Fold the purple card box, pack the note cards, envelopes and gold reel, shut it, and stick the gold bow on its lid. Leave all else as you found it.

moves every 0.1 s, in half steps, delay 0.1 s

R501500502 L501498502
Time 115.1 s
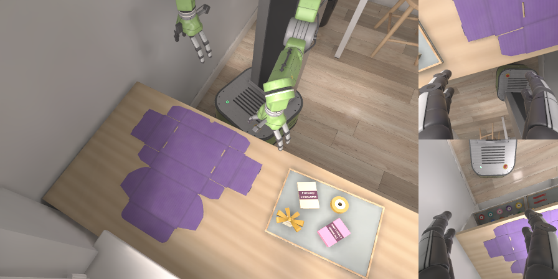C564 R471709451500600500567500426126t518426647i518574647m482574647r482426647e499674517 L537737374500600500433500575126t518574647i518426647m482426647r482574647e565692443

hold
R501498502
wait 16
B503500505
B511501519
B521503536
B530504551
B535504560
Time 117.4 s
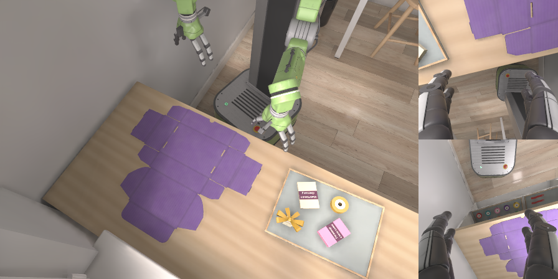C564 R471708444500600499571500430126t518426647i518574647m482574647r482426647e495674511 L542736371500600500429500571126t518574647i518426647m482426647r482574647e566692441

B537505563
B535505559
B529504550
B520503536
B510501518
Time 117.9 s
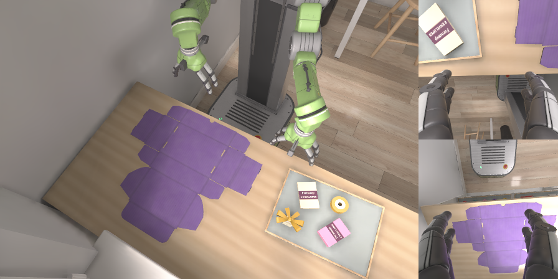C564 R474709411500600501585500447126t518426647i518574647m482574647r482426647e484674483 L559738355500600501416500554126t518574647i518426647m482426647r482574647e568692431

hold
hold
hold
hold
hold
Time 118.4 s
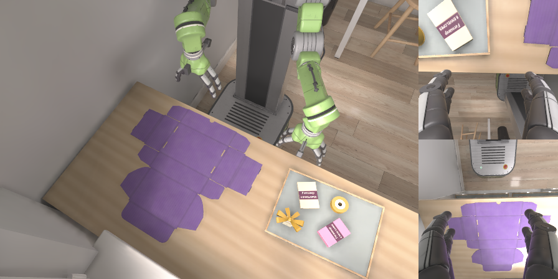C564 R476709409500600500586500449126t518426647i518574647m482574647r482426647e483674480 L563737355500600500414500551126t518574647i518426647m482426647r482574647e568692429

hold
hold
hold
R471508482492506503500t500501500i500499500m500499500r500501500 L472498492494528500500t500499500i500501500m500501500r500499500
R440518459487512504500t500507500i500494500m500494500r500506500 L445502480489556499500t500493500i500507500m500507500r500493500
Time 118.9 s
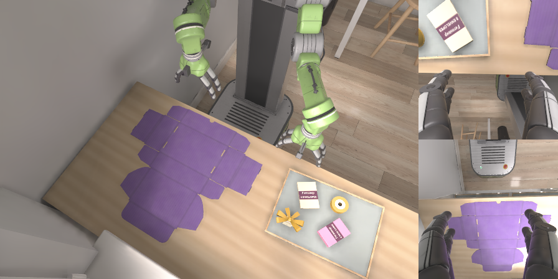C564 R476709408500600500586500449126t518426647i518574647m482574647r482426647e483674479 L563737354500600500414500551126t518574647i518426647m482426647r482574647e568692429

R427524451485516507500t500512500i500488500m500488500r500512500e487530473 L437504475489566497500t500488500i500512500m500512500r500488500e496508493
R427526451484516508500t500511500i500489500m500489500r500511500 L436504473487568498500t500489500i500511500m500511500r500489500
R429526452482514508500t500508499i500490499m500490499r500510499 L437504477487568498500t500491500i500511500m500511500r500489500
R432526453482514508500t500506500i500489500m500489500r500511500 L440500478485566499500t500494500i500511500m500511500r500489500
R434530455482514508500t500505500i500489500m500489500r500511500 L440502478485566499500t500496500i500511500m500511500r500489500
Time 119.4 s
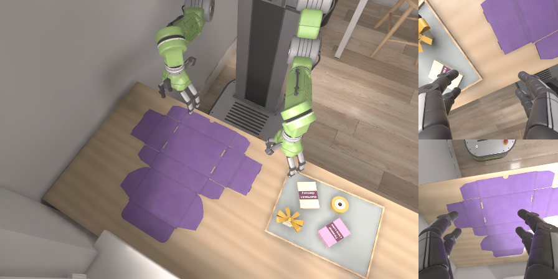C564 R458716395494599488579497439104t518440647i518560647m482560647r482440647e479683471 L546739347499599490457509590104t518560647i518440647m482440647r482560647e566695426

R435536456483514506500t500506500i500488500m500488500r500512500 L437504477487566498500t500495500i500511500m500511500r500489500
R435542456483514506500t500507500i500496500m500496500r500504500 L437506475486566496500t500493500i500504500m500504500r500496500
R437546458484514508500t500508500i500495500m500495500r500504500 L437508475485566494500t500492500i500504500m500504500r500496500
R442550458484514508500t500508500r500503500 L437508475485566492500t500491500i500504500m500504500r500496500
R443554462485512507500t500503500i500488499m500488499r500512499 L437508475484564491500t500499500i500507500m500507500r500493500
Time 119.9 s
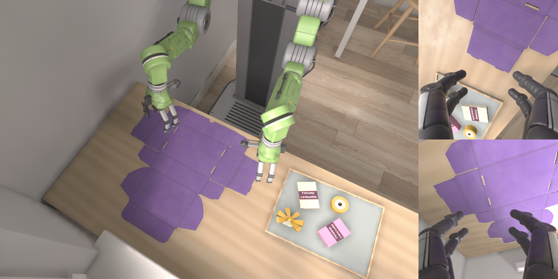C564 R440726381486596476571492430081t518450647i518547647m482547647r482453647e474691465 L529740340493598479519522596082t518550647i518452647m482452647r482548647e562697422

R446558463485512507500t500498500i500499500m500499500r500501500 L435512475482564489500t500491499i500521497m500521497r500479497
R446558463485512507500t500502500i500501500m500501500r500499500 L435514475482564489500t500499500i500500499m500500499r500500499
R446558463485512505500t500510500i500488499m500488499r500512499 L435514475481564487500t500496500i500504500m500504500r500496500
R446556463485512505500t500502500i500502500m500502500r500499500 L435516475480564485500t500502500i500490501m500490501r500510501
R451550468485510507500t500499500i500504500m500504500e491502491 L435518475478562484500e475510483
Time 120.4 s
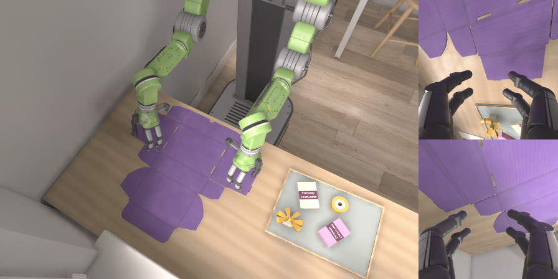C564 R424742370478592467563487423067t518457647i518540647m482540647r482460647e470694461 L510744332488595470573529562065t518543647i518462646m482462646r482538646e555698417

R464540474489508506500 L435518475478562484500t500501500
R481524487 L437518475478562484500
R493504498496502501500 L439516474478560484500
L451514480481550487500
L464508487487536492500
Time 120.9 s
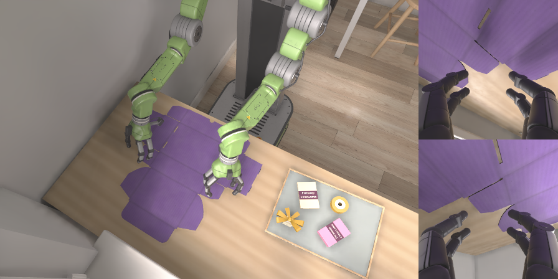C564 R416751364473589462558483420072t518456647i518544647m482544647r482457647e467694457 L492749324483590460598521505072t518544647i518456647m482456647r482544647e548698412

L483504493492518496500
hold
hold
hold
hold
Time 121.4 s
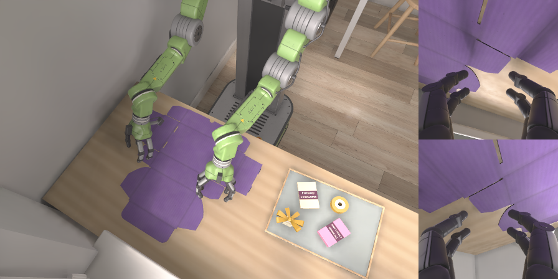C564 R416751364473588461558483420072t518456647i518544647m482544647r482457647e467694458 L487751322480588458598516487072t518544647i518456647m482456647r482544647e546697410

hold
hold
L501498504
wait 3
R505512503 L503512503
R508524504 L504524505
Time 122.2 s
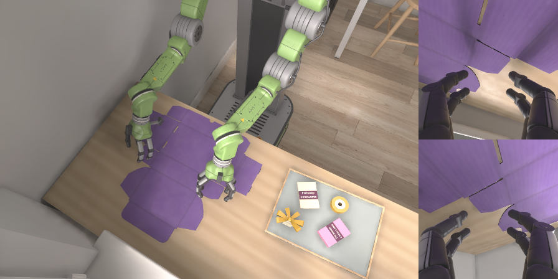C564 R416751364473588461558483420072t518456647i518544647m482544647r482457647e467694458 L487751322480588458598517488072t518544647i518456647m482456647r482544647e546697411

R505522503 L504522505
R501512502 L501512504
R501508504500498500500
hold
hold
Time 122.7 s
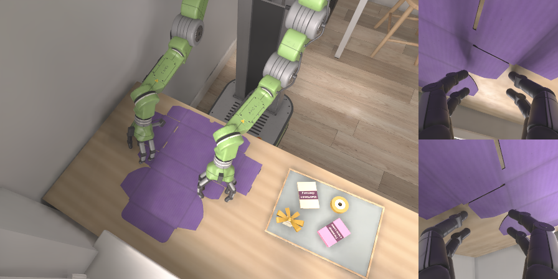C564 R417754364473588461559483421071t518456647i518544647m482544647r482457647e468695458 L488754323480588458598517487071t518544647i518456647m482456647r482544647e547698411

R511502507 L501500515
R522498514 L502498525
R521498518 L506496525501500502500t501501500
R517498520 L510496524
R519498525 L518498528
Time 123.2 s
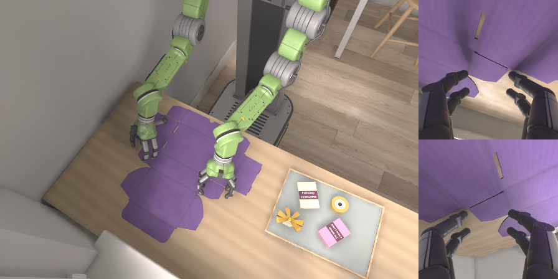C564 R419754366473588462559483421072t518456647i518544647m482544647r482457647e469696461 L488754326480588458598517488071t518544647i518456647m482456647r482544647e548699414

R524498534 L525500536
R532500544 L532500544
R536500551 L535500549t499500500
R539500554 L539500552
R539500552 L539498552
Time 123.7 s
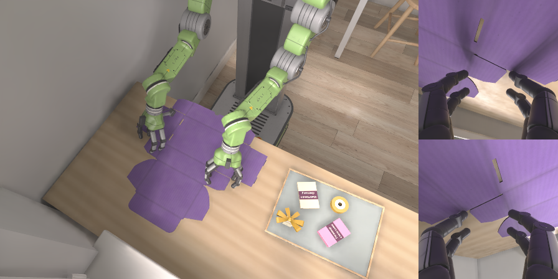C564 R427754376473588461559483421071t518456647i518544647m482544647r482457647e475700471 L495754336479588458598517488071t519544647i518456647m482456647r482544647e556703424

R535500549 L536500551
R532500546 L532500546
R529500541 L529500541
R524500534 L524500534t501501500
R518500523 L518500523
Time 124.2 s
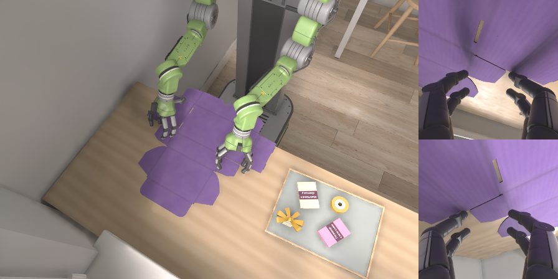C564 R435754388473588461559483421072t518456647i518544647m482544647r482457647e482702485 L504754348479588458598517488071t518544647i518456647m482456647r482544647e565705436

R511500515 L511500515
R506500506
hold
R501500502t501501499 L503500501
L503500501
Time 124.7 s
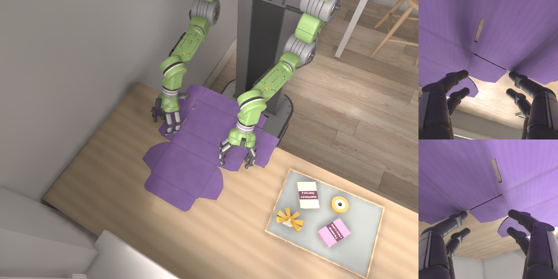C564 R439754393473588461559483421072t518455647i518544647m482544647r482457647e483702489 L507754353479588458598517488072t519544647i518456647m482456647r482544647e568705439

hold
hold
R503484497503492503500t499500500i500495492m500495492r500505492 L500486519503504497500
R504472492508480504500i500489485m500489485r500511485 L499474542506510494500
R506472487513466506500t499502500i500492492m500492492r500508492 L496476571511516490500
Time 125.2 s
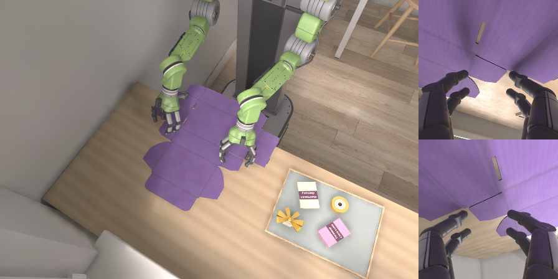C564 R439753393474588462561484422070t519456646i518542645m482542645r482459645e483702489 L507753355480589459598516487072t519544647i518456647m482456647r482544647e568705440

R507480483518454509500t500511496i500493502m500493502r500506502 L494486595516522486500
R508484480520448510500t500502497i500500498m500500498r500499498 L484492602520524483500
R505482477520448510500t500503492i500498493m500498493r500501493 L474498599523524482500
R503486476520446508500t500502492i500500494m500500494r500500494 L461504591523526482500
R498486475517446507500t500505491i500500496m500500496r500501496 L453508585524524484500
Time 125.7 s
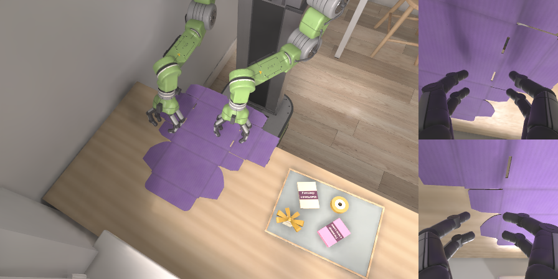C564 R441747387482593467591502458053t518462640i518531633m482531633r482468633e480699480 L503750381487597478595505468072t519544647i518456647m482456647r482544647e571703442

R493488473516446505500t500504494i500500499m500500499 L448508585526524483500
R488488470514444504500t500503495 L449510582524524484500
R480490466513444502500t500506500i500490497m500490497r500510497 L460526564519518487500
R476490466511444501500t500499501i500500499m500500499r500499500 L474540542514512491500
R475490462510444499500t500499499i500502500m500502500 L489534523
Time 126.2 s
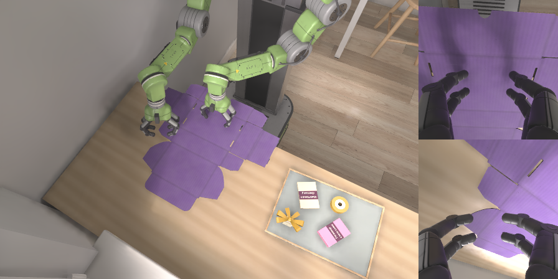C564 R437745379494597475599508510041t518470632i518527630m482527630r482473629e473694466 L491755401499600498587500451072t519544647i518456647m482456647r482544647e561701437

R472492461510444499500r500495501 L499522509
R470492461509442497500 L504516505491500505500
R470494461509444497500 L504516507480500511500
R470494460508444497500 L506516506477500514500t500499500i500498501
R470494460508444497500 L506516506477500514500i500497501m500497501r500498501
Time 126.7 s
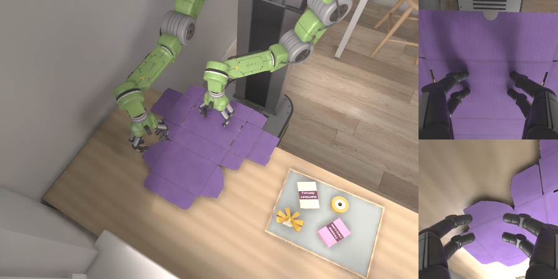C564 R430743368508599485580502560047t518468630i518531630m482531630r482469630e461683448 L490758403494599490586500449071t519545646i518458646m482458646r482545646e563702439

R468494462508446497500 L506516504479500511500t499499500
R473492465508454499500 L506516504480500511500
R484492478504472501500 L505516503482500510500t499499500i500496501m500497500r500498501
R496496493 L503516503482500510500t500499500i500496502m500497500r500498501
R508504516e501502504 Lm500497500r500498501e520512504
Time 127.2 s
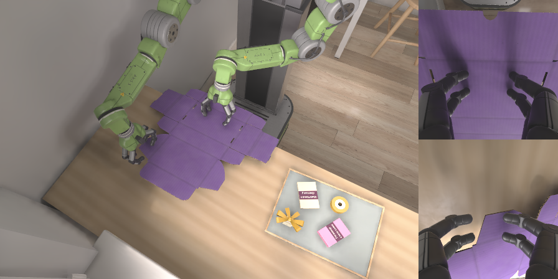C564 R424743361514599497551496586047t518468630i518531630m482531630r482469630e451665429 L491758404483594471586500449071t518544646i518457646m482457647r482545646e574704443

R516506530500500500500 Lm500497500
R521508537e522546541 L501516497500500500500m500501500r500497501e498502501
R523512539501500497500r500503500e515534525 L501516497501500497500i500495501e498502501
R516508524i500501501e515526525 L499516496510500492500e496502499
R506504511r500502500 L498516494519500487500i500495501r500497501e463500491
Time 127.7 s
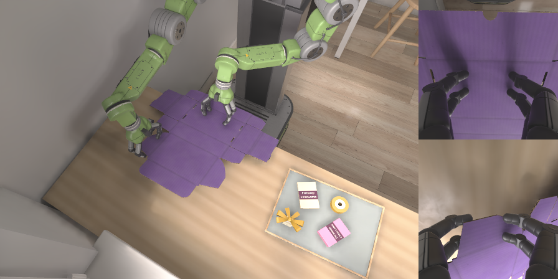C564 R429744368515599497550495586047t518468630i518531630m482531630r482467631e455671437 L491758404482593470586500449070t518544646i518457646m482455647r482545646e576705443

R504504505500500500500 L498514494525500485500i500494501e456500487
R501502504r500504499 L498514494525500485500e454498484
L498514494523500486500r500497501e458498482
R504500505498500501500 L499516496521500489500i500494501
R504500505r500503500 L499516496520500489500
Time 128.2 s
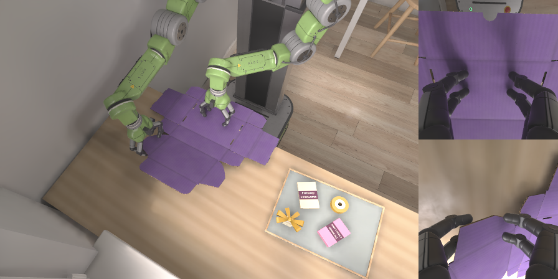C564 R429745370515599496551495586048t518468630i518532631m482531630r482468630e456673439 L490758403494599489586500449071t518544646i518456647m482456646r482544646e566704440

R503500503 L499516498520500489500
L502516499514500491500i500495500
Lr500496502
R501498502
Li500498500m500501501
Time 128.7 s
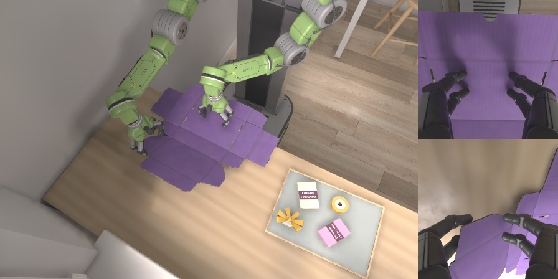C564 R430745370515599496551496586048t518468630i518532631m482531630r482469631e457674440 L490757403500600499586500449074t518544646i518454647m482456646r482544646e559703436

hold
R503494503499500503500
R511468520497500503500 Li500499499
R522440539493500504500 Lr500496501
R530432553493500504500r500501499 Li500500499
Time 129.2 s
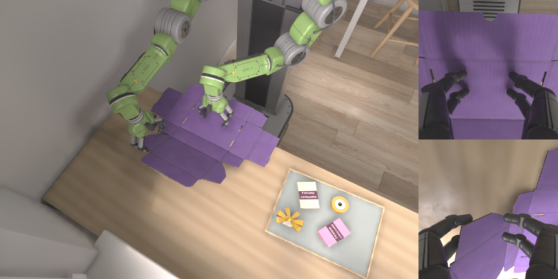C564 R431740373513599494551498586048t518468630i518532631m482531630r482469631e458675443 L490758403500600499586500449074t518543646i518454647m482456646r482544647e559703436

R536436558493498504500 Li500501500
R538446563492498503500 Li500502500
R539456567494500502500
R543466572495500504500 Li500502500
R546476575495500504500
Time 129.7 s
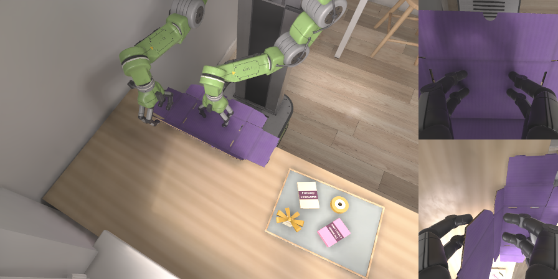C564 R441725390508599486551508586048t518468630i518532631m482531630r482468631e469679463 L490758403500600499586499449073t518543646i518455646m482456646r482544647e559703436

R546488573494498502500 Lm500502501
R542498568496498501500
R534506558497500503500 Li500502501
R523508539r500503499 Lr500495501
R493504485503500497500
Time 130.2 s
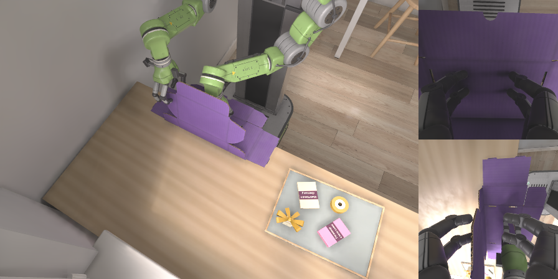C564 R452723408505598480551515585048t518468630i518532631m482531630r482468631e481683485 L490758403500600499586500449072t518543646i518455646m482456647r482545647e559703436

R460498431509498495500
R440504410511498494500
R434518410509500495500r500501500 Lr500495500
R432532422509502495500
R428542431507500496500r500499500 L503516503502500499500i500502500
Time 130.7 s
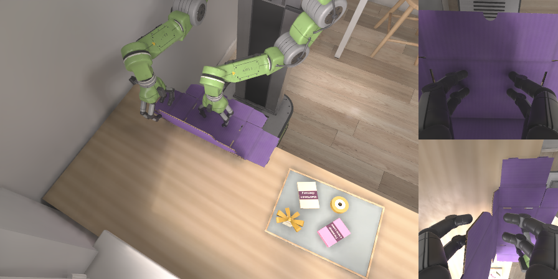C564 R441725392509599487550506586048t518468630i518532631m482531630r482470630e471680467 L490757403500600499586500449072t518543646i518456647m482456647r482544647e559703436

R427552446505500496500 Lm500501500
R427558465506502498500
R429552496 Lr500494501
R437546527500500500500
R476548554500500500500
